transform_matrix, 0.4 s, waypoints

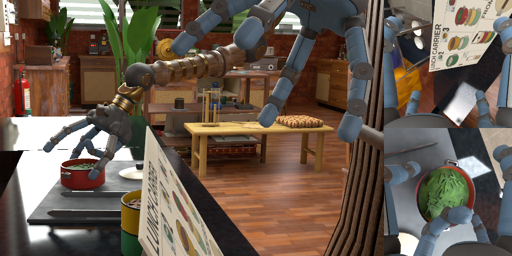R 752 13 58, 50 27 -82, 48 -87 0, 146, tips 0 -77 179, 109 0 179, 0 88 179, 26 0 113. L 414 703 355, 54 29 -79, -27 -83 -49, 195, tips 0 110 179, 110 0 179, 0 -110 179, -110 0 179. Camera 509 1239 404, -3 -98 -19, -100 3 2
right matrix: 0.718 0.484 0.500 0.752 0.400 -0.875 0.274 0.013 0.570 0.003 -0.822 0.058; gripper: 0.146; thumb: 0.000 -0.077 0.179; index: 0.109 0.000 0.179; middle: 0.000 0.088 0.179; ring: 0.026 0.000 0.113
left matrix: 0.800 -0.268 0.537 0.414 -0.473 -0.832 0.289 0.703 0.369 -0.485 -0.793 0.355; gripper: 0.195; thumb: 0.000 0.110 0.179; index: 0.110 0.000 0.179; middle: 0.000 -0.110 0.179; ring: -0.110 0.000 0.179

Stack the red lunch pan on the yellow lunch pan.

right matrix: 0.708 0.494 0.505 0.752 0.404 -0.870 0.284 0.013 0.579 0.002 -0.815 0.058; gripper: 0.097; thumb: 0.000 -0.054 0.179; middle: 0.000 0.065 0.179
left matrix: 0.807 -0.267 0.527 0.414 -0.466 -0.836 0.290 0.703 0.363 -0.479 -0.799 0.355
